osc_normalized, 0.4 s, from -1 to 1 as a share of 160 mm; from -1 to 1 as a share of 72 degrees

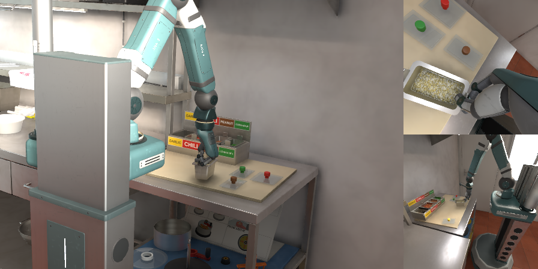R 395 -52 886, 6 60 -80, -8 -79 -60, 0, tips 39 49 118, 19 37 114, 5 40 64. Base. Camera -958 -843 1395, 84 48 -25, 51 -86 5

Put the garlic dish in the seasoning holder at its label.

[0.001, 0.000, 0.066, 0.000, 0.000, 0.000, 1.00, 0.000, 0.000, 0.000, 0.000, 0.000, 0.000, 0.000, 0.000, 0.000, 0.000, 0.000, 0.000]
